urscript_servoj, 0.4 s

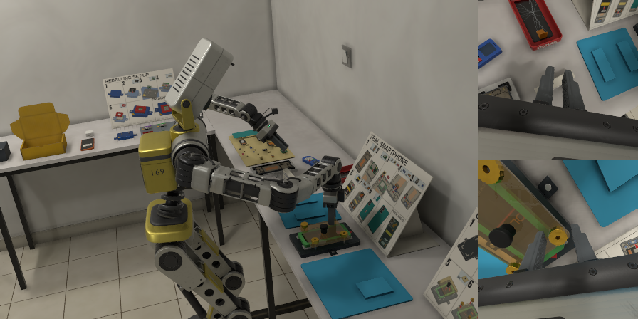R joints 76 27 -85 78 -102 86 -109, 514 -135 833, 0 0 -100, 36 93 0, 38. L joints 17 91 -26 132 -111 39 22, 425 277 948, 63 -33 -70, -47 -88 0, 14. Torso joints 380. Base. Camera 119 -1704 1835, 5 91 -42, 99 -10 -10
servoj([1.3188, 0.4796, -1.4801, 1.3527, -1.7811, 1.4986, -1.9039]) # right
rq_move(166) # right
servoj([0.2896, 1.5925, -0.4568, 2.2958, -1.9356, 0.6735, 0.3793]) # left
rq_move(222) # left
set_torso([0.380])
set_base([0.000, 0.000, 0.0000])

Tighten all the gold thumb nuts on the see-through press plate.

servoj([1.3342, 0.5170, -1.4329, 1.4371, -1.7733, 1.5634, -1.3448]) # right
servoj([0.2901, 1.5922, -0.4563, 2.2964, -1.9358, 0.6746, 0.3798]) # left
set_base([0.000, 0.000, -0.0005])
